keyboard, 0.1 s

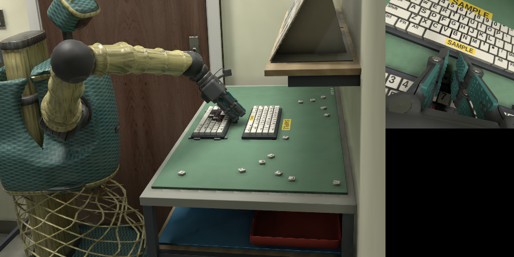R 113 554 1726, 64 77 -8, -13 0 -99, 15. Base. Camera 600, -2 33 94, 100 7 0

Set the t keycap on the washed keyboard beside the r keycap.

> r7 w1 x6
